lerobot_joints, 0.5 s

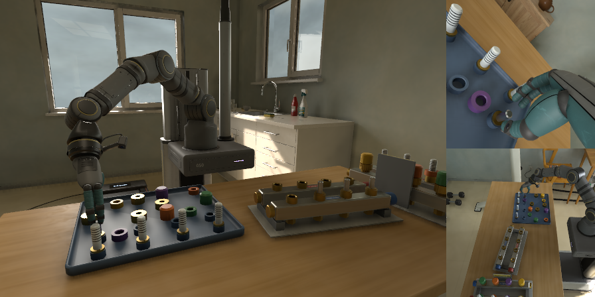R joints 55 52 11 69 30 39 -70, 505 -369 68, 0 0 -100, 100 0 0, 30, tips 13 18 105, 20 61 106, 6 61 105. Torso joints 573. Base. Camera 1050 -328 307, -90 39 -21, 39 92 0
{"j1.pos": 55.2, "j2.pos": 51.7, "j3.pos": 11.4, "j4.pos": 68.9, "j5.pos": 30.3, "j6.pos": 38.8, "j7.pos": -70.3, "grip.pos": 38, "thumb_x.pos": 13.1, "thumb_y.pos": 17.9, "thumb_z.pos": 104.7, "index_x.pos": 20.3, "index_y.pos": 60.7, "index_z.pos": 105.6, "middle_x.pos": 5.6, "middle_y.pos": 60.8, "middle_z.pos": 105.4, "t1.pos": 573.0, "forward.pos": 0.0, "left.pos": 0.0, "turn_left.pos": 0.0}

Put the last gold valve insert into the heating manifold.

{"j1.pos": 55.5, "j2.pos": 54.9, "j3.pos": 12.2, "j4.pos": 68.6, "j5.pos": 30.8, "j6.pos": 36.3, "j7.pos": -72.2, "grip.pos": 13, "thumb_x.pos": 13.1, "thumb_y.pos": 28.1, "thumb_z.pos": 104.7, "index_x.pos": 20.3, "index_y.pos": 49.8, "index_z.pos": 105.7, "middle_x.pos": 5.5, "middle_y.pos": 50.2, "middle_z.pos": 105.5, "t1.pos": 573.0, "forward.pos": 0.1, "left.pos": 0.1, "turn_left.pos": 0.0}
